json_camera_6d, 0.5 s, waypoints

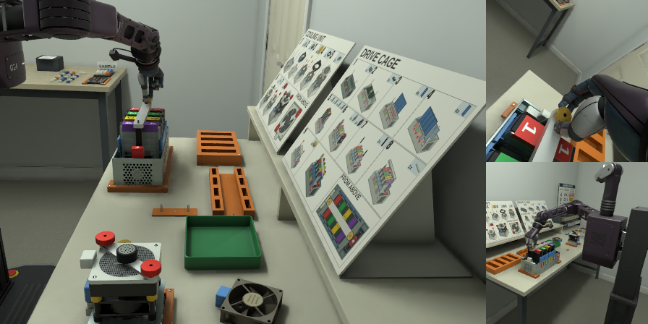R -277 -183 1178, -6 93 36, -5 -37 93, 19, tips 12 23 104, 20 54 105, 5 55 105, -8 34 52, -17 33 48. Base. Camera 458, 6 -93 -37
{"arm": {"position": [-0.277, -0.183, 1.178], "rotation": [-0.997, -0.035, -0.071, -0.053, -0.365, 0.929], "gripper": 0.019, "thumb": [0.012, 0.023, 0.104], "index": [0.020, 0.054, 0.105], "middle": [0.005, 0.055, 0.105], "ring": [-0.008, 0.034, 0.052], "little": [-0.017, 0.033, 0.048]}, "base": [0.000, 0.000, 0.000]}

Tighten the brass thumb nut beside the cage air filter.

{"arm": {"position": [-0.278, -0.182, 1.178], "rotation": [-0.737, -0.290, 0.610, 0.672, -0.226, 0.705], "gripper": 0.004, "thumb": [0.015, 0.041, 0.099], "index": [0.019, 0.045, 0.102], "middle": [0.005, 0.046, 0.102], "ring": [-0.008, 0.034, 0.049], "little": [-0.017, 0.033, 0.044]}, "base": [0.000, 0.000, 0.000]}
